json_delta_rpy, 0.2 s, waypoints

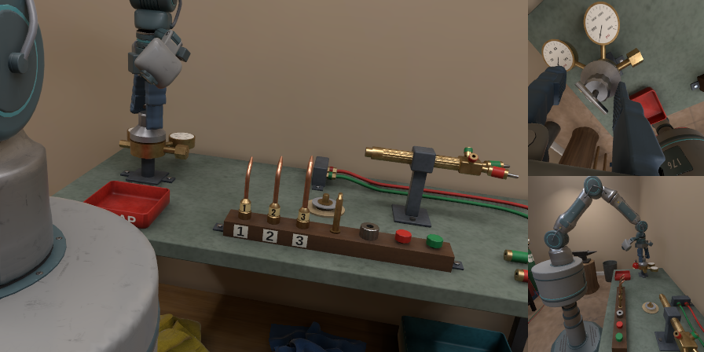R 594 -168 129, 1 -1 -100, -93 -36 -1, 72. Camera -398 -164 404, 91 -22 -36, -20 -98 9

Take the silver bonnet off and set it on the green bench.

{"arm": {"position": {"x": -1.2, "y": 15.4, "z": -0.2}, "rotation": {"roll": 0.5, "pitch": 0.2, "yaw": -31.9}}}
